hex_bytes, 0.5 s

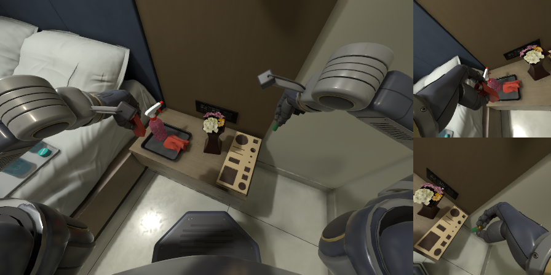R 215 329 297, 0 100 0, 31 0 95, 6, tips 14 37 125, 23 57 125, 7 58 125, -10 43 56, -22 42 51. L -215 329 296, 0 99 17, -4 17 -99, 21, tips 15 -27 124, 24 -63 125, 7 -63 125, -10 -43 56, -22 -42 51. Base. Head 0 54. Camera 756, 0 82 58, 100 0 0

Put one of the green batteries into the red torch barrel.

7F78018027FF808800FFF8008008008008008008008008008008008008008008008098017FC800800800EEF8008008008008008008008008008008008008008008007094E654F800800
